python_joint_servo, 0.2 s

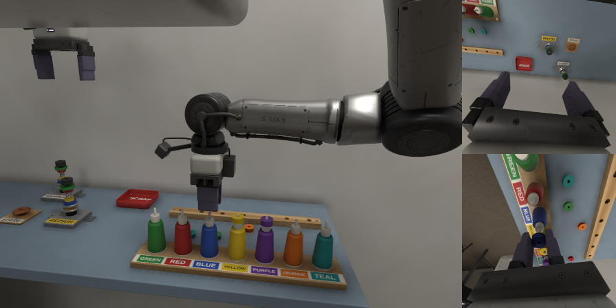R joints 46 26 -87 113 -132 90 -8, 336 -48 135, 0 0 -100, 100 8 0, 25. L joints 72 66 -74 127 -96 94 -121, 405 302 368, 0 0 -100, 0 100 0, 94. Torso joints 592. Base. Camera -161 -188 378, 94 19 -27, 20 -98 2
right.servo_j([0.806, 0.454, -1.522, 1.981, -2.312, 1.576, -0.140])
right.gripper.move(0.025)
left.servo_j([1.257, 1.158, -1.294, 2.211, -1.677, 1.636, -2.108])
left.gripper.move(0.094)
torso.move(0.592)
base.move(0.000, 0.000, 0.000)

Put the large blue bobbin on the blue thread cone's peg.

right.servo_j([0.805, 0.454, -1.523, 1.975, -2.313, 1.570, -0.144])
right.gripper.move(0.019)
